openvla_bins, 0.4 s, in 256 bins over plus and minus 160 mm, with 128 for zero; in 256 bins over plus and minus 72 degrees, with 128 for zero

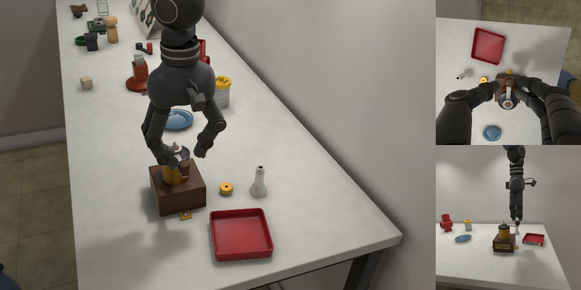R -59 10 728, -1 80 60, -94 19 -27, 32, tips 0 -28 177, 15 26 178, -15 26 178. Base. Camera 618, 2 -80 -59

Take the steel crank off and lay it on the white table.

128 143 140 128 129 129 54 128 128 128 128 128 128 128 128 128 128 128 128
